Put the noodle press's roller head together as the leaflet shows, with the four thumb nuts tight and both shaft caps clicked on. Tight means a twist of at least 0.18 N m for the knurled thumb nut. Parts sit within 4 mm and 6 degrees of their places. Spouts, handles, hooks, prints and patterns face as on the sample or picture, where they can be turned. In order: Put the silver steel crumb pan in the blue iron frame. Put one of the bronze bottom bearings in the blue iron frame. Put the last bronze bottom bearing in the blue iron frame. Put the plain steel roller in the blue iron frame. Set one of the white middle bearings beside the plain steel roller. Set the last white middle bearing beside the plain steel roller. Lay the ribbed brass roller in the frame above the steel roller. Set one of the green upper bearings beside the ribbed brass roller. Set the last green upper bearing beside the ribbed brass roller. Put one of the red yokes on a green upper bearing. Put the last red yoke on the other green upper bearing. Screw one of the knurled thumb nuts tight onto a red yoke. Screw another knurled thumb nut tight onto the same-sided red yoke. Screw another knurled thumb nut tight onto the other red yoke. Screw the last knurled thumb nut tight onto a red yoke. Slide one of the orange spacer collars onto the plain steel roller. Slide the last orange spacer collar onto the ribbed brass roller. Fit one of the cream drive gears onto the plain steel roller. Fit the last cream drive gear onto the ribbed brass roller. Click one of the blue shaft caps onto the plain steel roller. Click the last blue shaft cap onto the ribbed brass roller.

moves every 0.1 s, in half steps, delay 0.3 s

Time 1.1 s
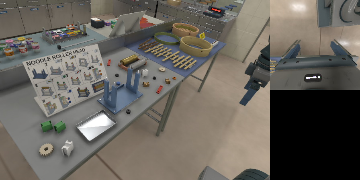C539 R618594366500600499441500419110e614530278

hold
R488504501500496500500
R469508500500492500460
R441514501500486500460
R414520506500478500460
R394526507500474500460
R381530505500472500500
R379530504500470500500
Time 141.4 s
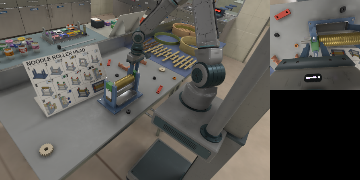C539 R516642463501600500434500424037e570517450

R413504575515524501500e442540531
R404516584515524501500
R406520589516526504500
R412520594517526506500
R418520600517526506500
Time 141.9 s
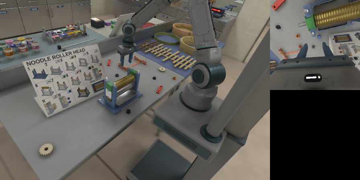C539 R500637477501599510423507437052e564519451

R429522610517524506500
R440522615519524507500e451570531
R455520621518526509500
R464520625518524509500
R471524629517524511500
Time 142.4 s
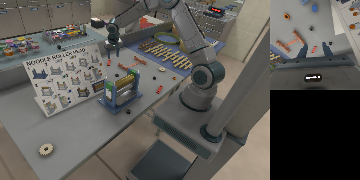C539 R479643505501597525410512458052e546535458

R474530626517524511500
R481548618517524511500
R483568599517522511500
R490588564517520511500
R495594531514518512500
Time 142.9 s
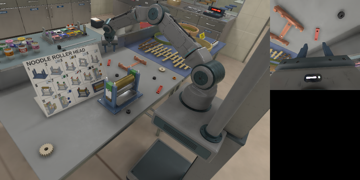C539 R470650538501592539402509482052e536557467

R497576510511512510500
R501550503506506505500
R502524501504502502500
hold
hold
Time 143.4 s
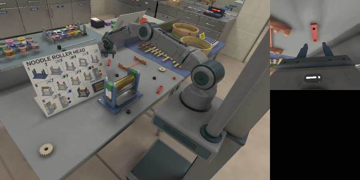C539 R468672550500587550400501499052e528581470

hold
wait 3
R501510498
R499522497498500499500
R498532499
R500534500
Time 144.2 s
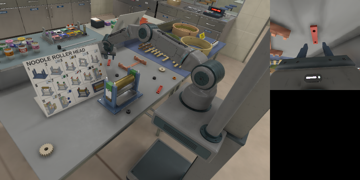C539 R468673550500586550400501499052e528582469

R500528500
R500520500
R500510500
hold
R500500500
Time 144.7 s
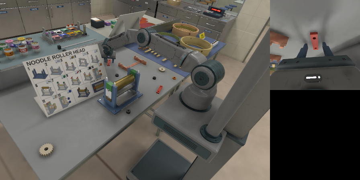C539 R468681550500587550400501499052e527589470

R500500500500502500460
R500500500500502500460
R500500500500500500463
hold
hold
